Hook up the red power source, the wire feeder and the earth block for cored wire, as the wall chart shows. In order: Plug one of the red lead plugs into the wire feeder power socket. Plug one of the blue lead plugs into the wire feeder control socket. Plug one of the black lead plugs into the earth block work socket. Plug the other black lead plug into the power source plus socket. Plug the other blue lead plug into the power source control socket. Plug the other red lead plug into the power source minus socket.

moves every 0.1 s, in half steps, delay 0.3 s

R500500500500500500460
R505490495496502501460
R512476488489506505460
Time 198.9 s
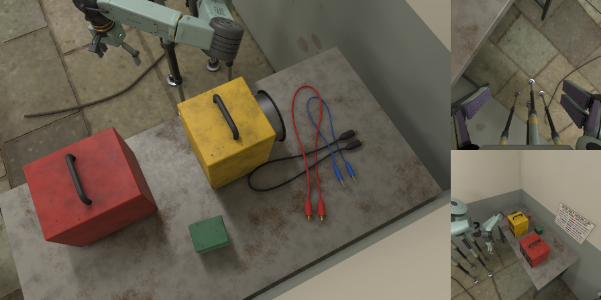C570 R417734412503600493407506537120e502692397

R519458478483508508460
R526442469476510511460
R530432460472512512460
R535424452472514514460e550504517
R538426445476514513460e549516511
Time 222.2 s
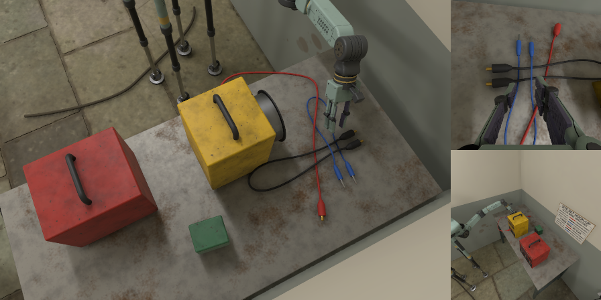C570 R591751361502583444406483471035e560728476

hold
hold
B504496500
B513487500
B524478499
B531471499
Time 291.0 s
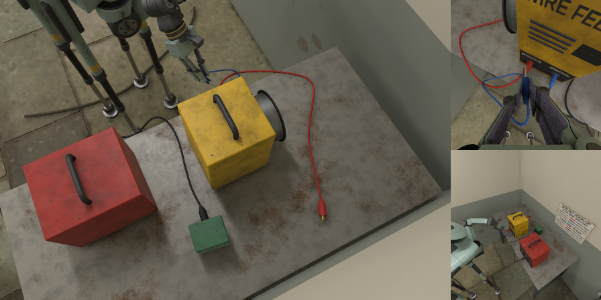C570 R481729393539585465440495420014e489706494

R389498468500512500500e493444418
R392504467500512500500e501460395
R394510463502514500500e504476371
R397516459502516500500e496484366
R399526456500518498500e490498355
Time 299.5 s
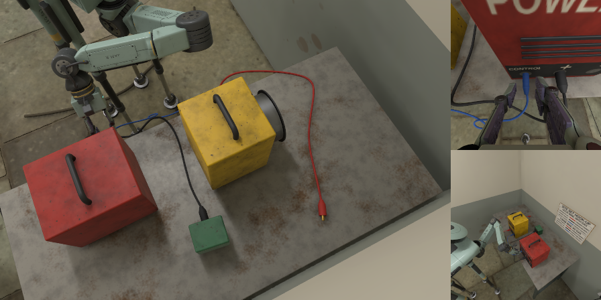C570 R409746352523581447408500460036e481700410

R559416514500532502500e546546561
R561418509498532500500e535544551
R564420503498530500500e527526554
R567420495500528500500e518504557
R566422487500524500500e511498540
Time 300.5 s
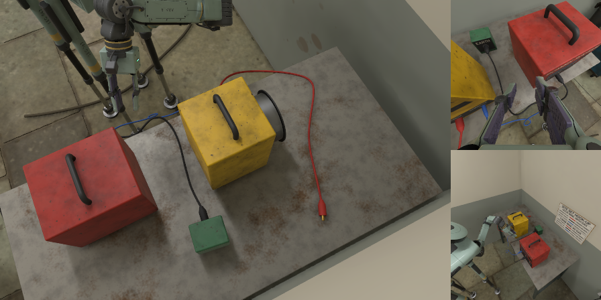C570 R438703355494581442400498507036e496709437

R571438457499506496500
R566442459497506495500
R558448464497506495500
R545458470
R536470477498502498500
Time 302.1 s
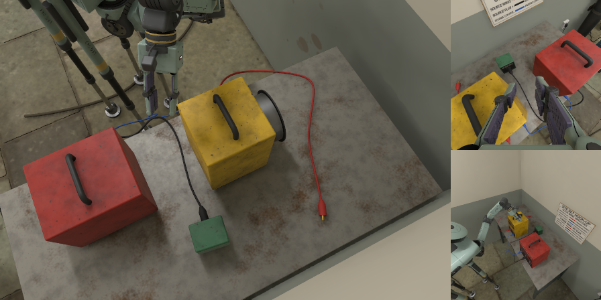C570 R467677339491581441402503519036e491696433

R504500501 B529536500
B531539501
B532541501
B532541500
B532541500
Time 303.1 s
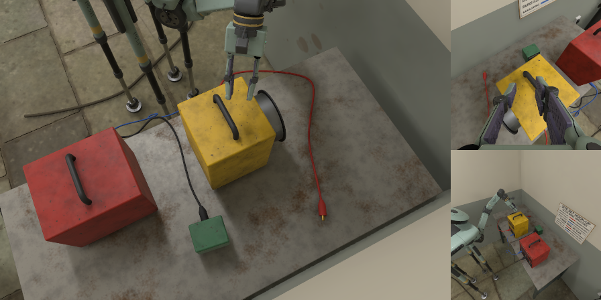C570 R514677350491580441402502519036e537696443

B511514500
B505507500
hold
hold
hold
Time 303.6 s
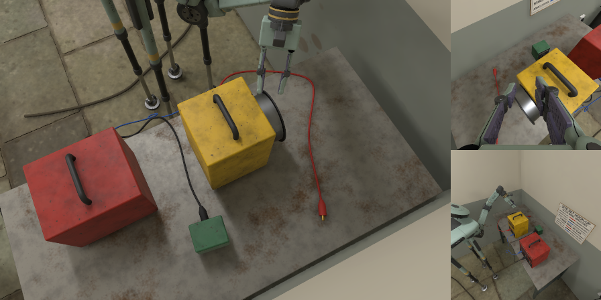C570 R531677353490580441402502519036e554696446

hold
R502502498
R512512488
R526526475502498500500
R541542463506496501500
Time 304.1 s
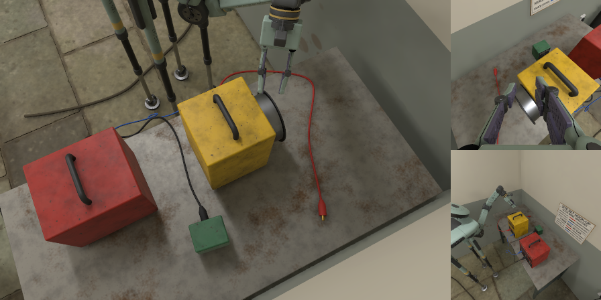C570 R531677353491580441402502519036e554696446

R551552453506496501500
R556558447506496501500
R556562445504494503500
R556566445504494501500
R554572445
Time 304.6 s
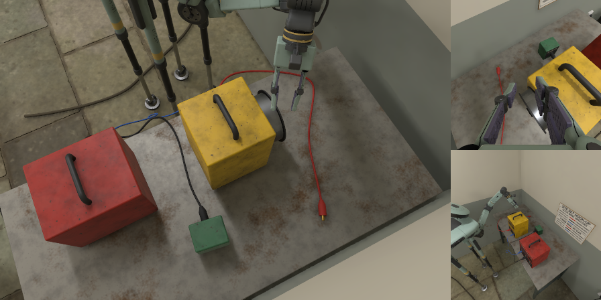C570 R540687344491583444401501517036e555699443

R548574448500498500500
R548574448500496500500
R546578448
R544580448500496498500e498544469
R541580449498496498500
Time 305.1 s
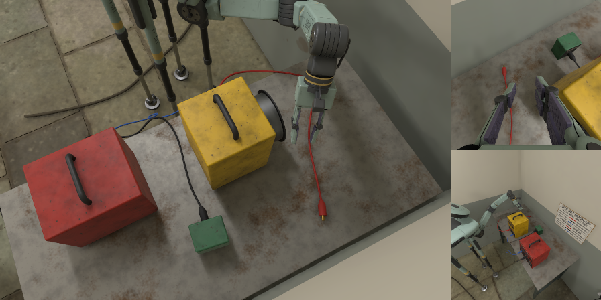C570 R554705330492584447401499514036e555707436

R541580451498494500500
R539580451498492500500
R539582451496490499500
R537582451496490499500
R536576457498490500500
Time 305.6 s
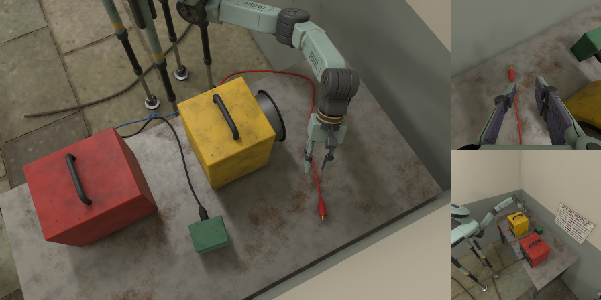C570 R566726317494584447400499510036e554717428

R530566462498492498500
R525554469498492498500
R517536478498494500500
R512524486498496500500
R505512493
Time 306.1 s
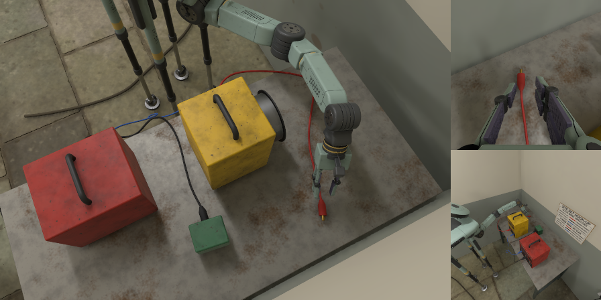C570 R575747305499584445400500502036e552725421

hold
hold
hold
R501510492498500500504
R502524482
R503542478
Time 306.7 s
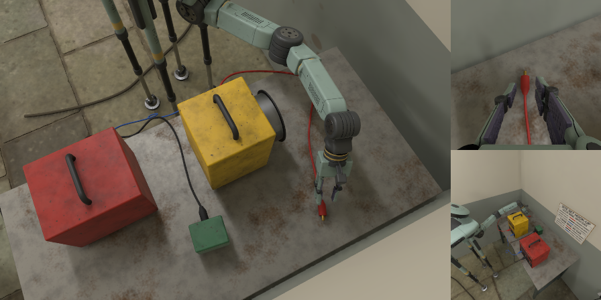C570 R577751303500583444400500500036e550728418

R505550480
R504550488
R503540496
R500524498
R500514500
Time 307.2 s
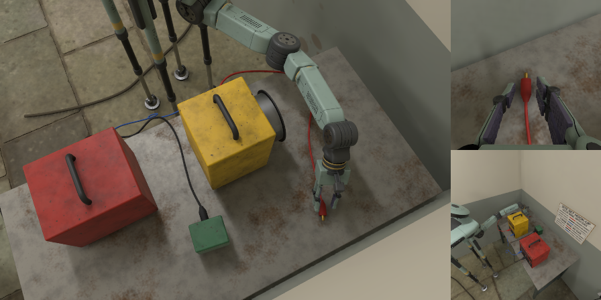C570 R578760298500583444400500500040e548731415

hold
hold
R500502500500500500460
hold
hold
hold
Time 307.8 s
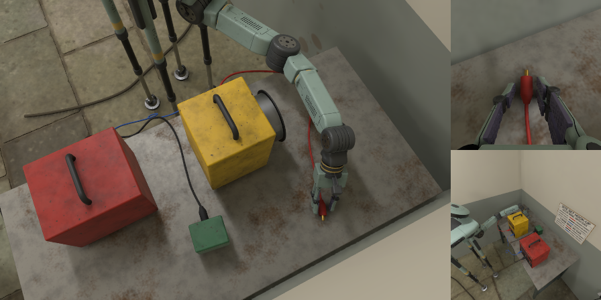C570 R578765298500583444400500500040e549734416

hold
hold
hold
hold
R502498500
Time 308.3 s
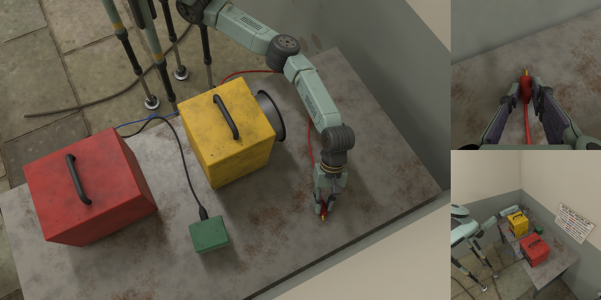C570 R577765298500583444400500500023e549734416

R500480500
R500454502
R496428512500498500500
R496414528500496500500
R493418552502492502500
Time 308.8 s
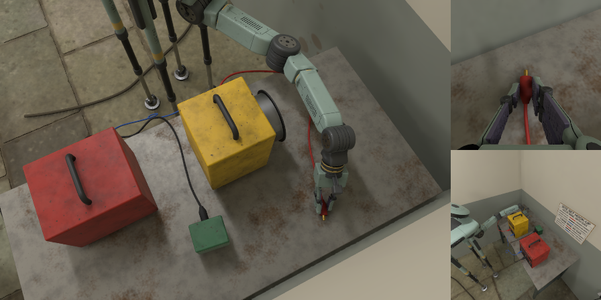C570 R578764298500583444400500500022e549734416

R488428573502490502500
R486438589502488502500e546494577
R487444595501488504500e541494580
R487450595503488505500e533488579
R484450599503486505500
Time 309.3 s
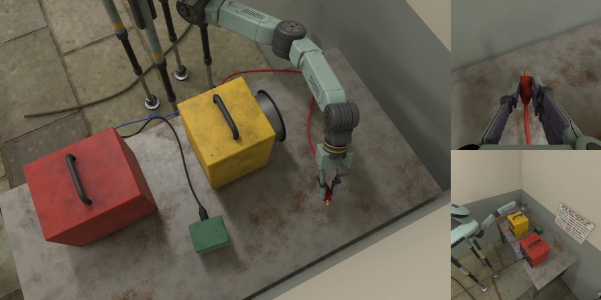C570 R576744308503583444400500494022e554725425

R482450600503486505500
R482454597503486505500
R479456596504488503500
R474456597504488503500
R468458597502488502500
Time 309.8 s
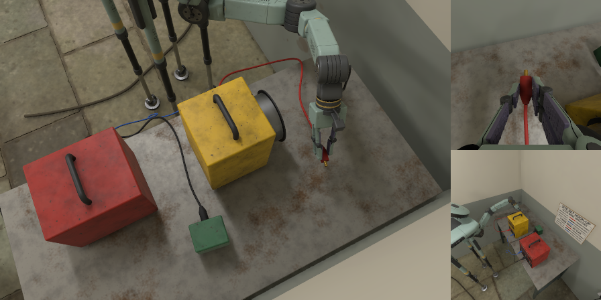C570 R572730334509583445402498481022e563722447

R462462598502488502500e503486563
R455466593502488500500e500486559
R449468592502490500500e498486558
R441472587504492501500e494478558
R435476588502490500500e484456572
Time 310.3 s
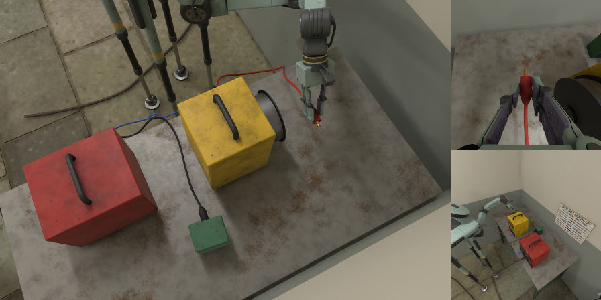C570 R565719360514584447405497470022e565718466

R432480583502492498500e480454572
R428480583502492498500e482466558
R433482573502494500500e484476542
R440484566502494500500e477466549
R454488554504496501500e473460551
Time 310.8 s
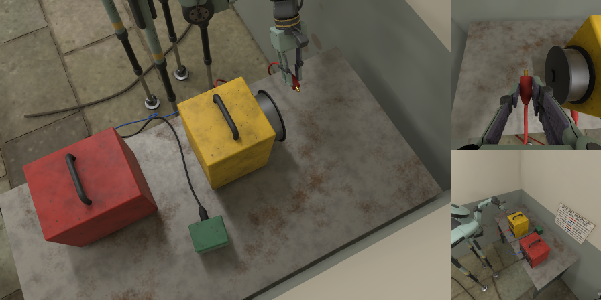C570 R549712383521584449408499461022e563710484

R464490541502496500500e476468539
R481494522
R493498505
R498500500
hold
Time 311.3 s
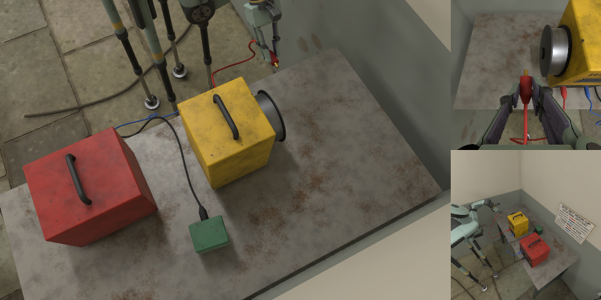C570 R535708399525584452410501456022e557702497

hold
hold
B496498500
B486493500
B473486500
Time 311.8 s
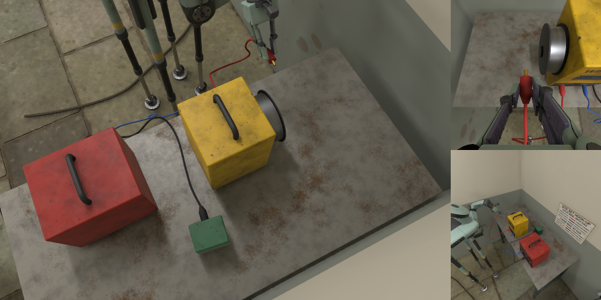C570 R534708400524584452410501456022e557702497

B462481499
B461480499
B469484499
B484492500
hold
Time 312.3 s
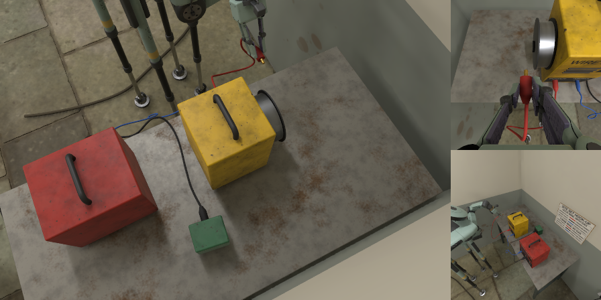C570 R523708402524584452410501456022e546702500

hold
hold
hold
hold
hold
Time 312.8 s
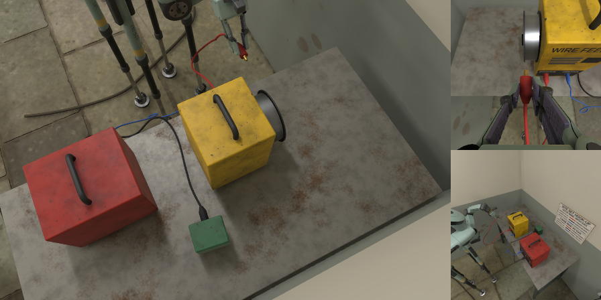C570 R513708404524584452410501456022e536702502

hold
R479506493500502500500
R456514484500506500500
R433524474500510500500
R417528470500512502500
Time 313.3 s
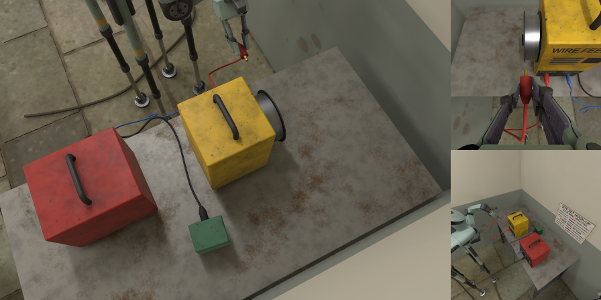C570 R513708404524584452410501456022e537702502

R406532467500514502500
R398534464500514502500e501474434
R398534462498514502500e507488406
R400532462498514502500e510502384
R398532462500512502500e502500373
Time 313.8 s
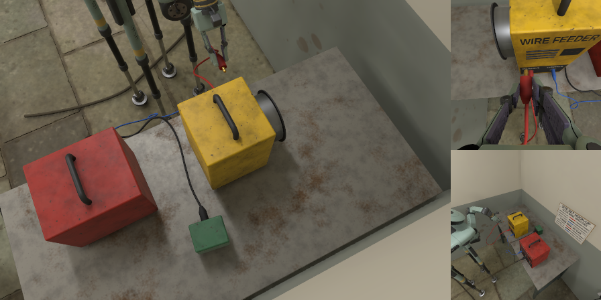C570 R495714397520584450407501464022e536696493

R400530462500510502500e488498369
R398526462500510502500e476500365
R396526461500508502500e462498365
R397526459500506502500e448502366
R397524459e438494378
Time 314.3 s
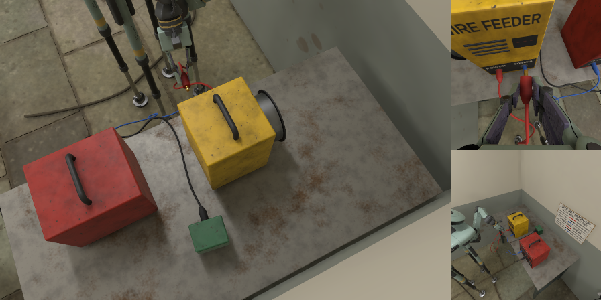C570 R469723387514584447403500474022e536694463

R401522460e429500385
R401518460500502502500e422500396
R399520458e415514397
R399518458e411508411
R399520458500500500500e407496428
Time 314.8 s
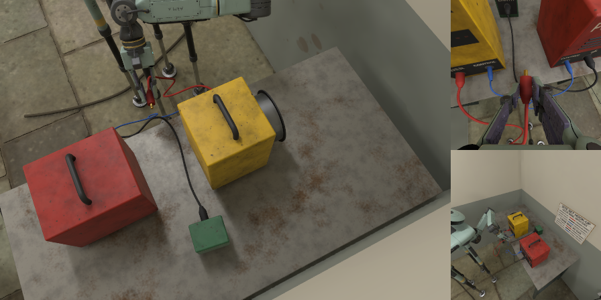C570 R441729376511584447402499478022e522693429

R401518458500498500500e406508432
R401520456500498502500e402526432
R402522452500498502500e403524442
R402524452500496502500e401512456
R404524450498494502500e400510466
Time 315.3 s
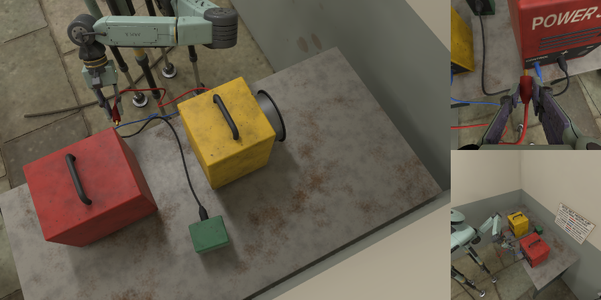C570 R414735365511584448402499478022e497694406

R406530447498492500500
R415534444498490500500
R422542439496486499500
R432546436496482499500
R446544442496482499500
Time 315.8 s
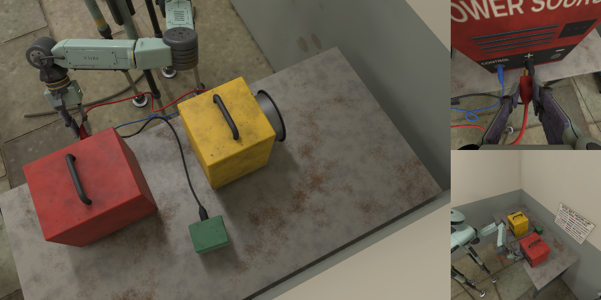C570 R389742352514585448404500473022e469698394

R458538452496484501500
R472526466496490501500
R485516476498494500500
R494508487500496500500
hold
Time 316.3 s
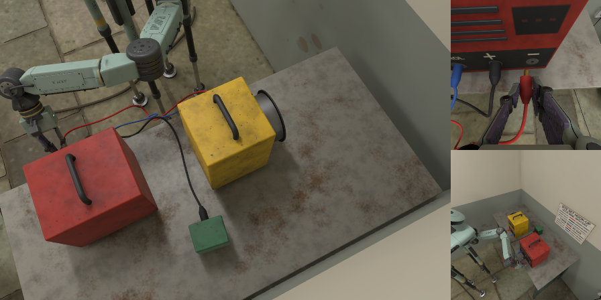C570 R371753338523583449409500459022e445706391

hold
hold
hold
hold
R500500498
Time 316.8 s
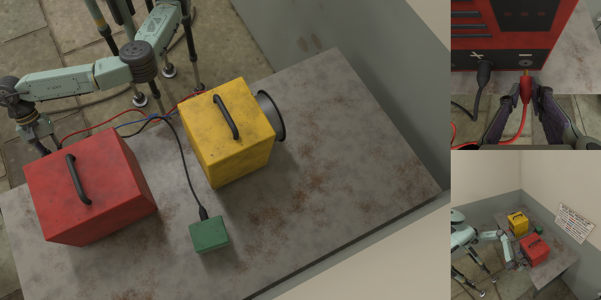C570 R369755335525583449410500456022e441708391

hold
hold
hold
R502498498
R505498495498498500500
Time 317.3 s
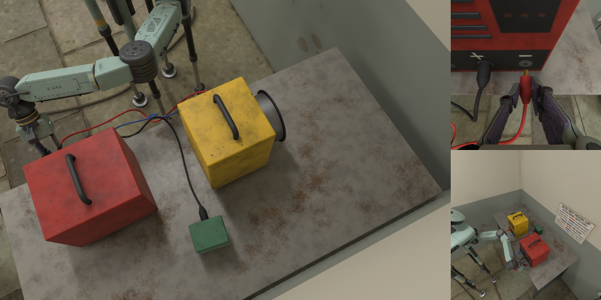C570 R369755334525583450410500456022e441708391

R505500493496498499500
R503500490496498499500
R503500490496498499500
R505500491
R505500491
R506498489
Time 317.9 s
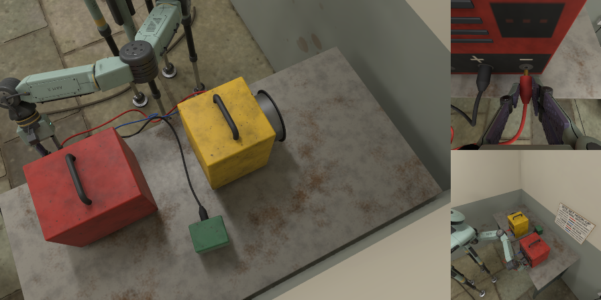C570 R370755332526581448411500455022e441708391

R506498489
R506498487
R508498483
R511498479
R511496477
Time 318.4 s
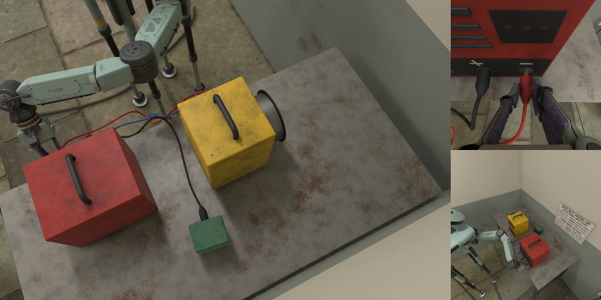C570 R371755331526582448411500455022e441708391

R514496472
R517498468
R500502500500500500500
hold
hold
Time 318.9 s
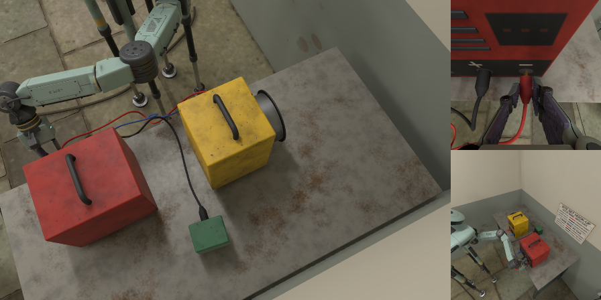C570 R372755329526582449411500455022e441708390

hold
hold
hold
hold
R500500500500500500500
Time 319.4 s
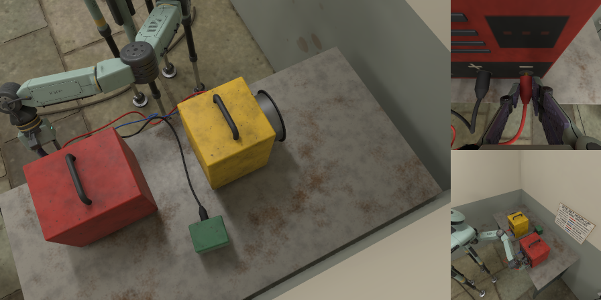C570 R372755330526582450411500455022e441708390

R501500494496500499500
R503500490
R506500487
R506500485
R506500483
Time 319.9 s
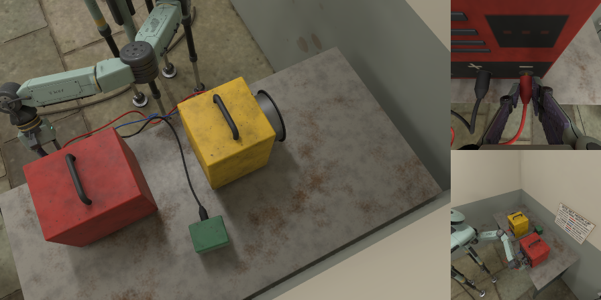C570 R372755329526582449411500455022e441708390

R509500481
R509500477
R512500473
R512500475
R512500471
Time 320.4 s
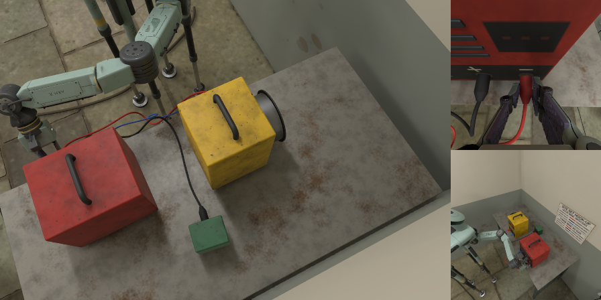C570 R372755328526582450411500455022e441709390

R515502468
R500502498500500500500
hold
hold
hold
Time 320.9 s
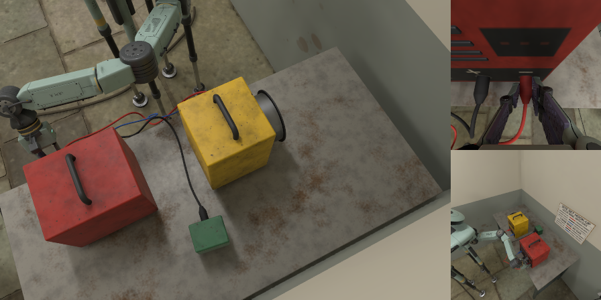C570 R373755327526583451411501455022e441709390

hold
hold
R500502500
R500502502
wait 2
R500502502502500500517
hold
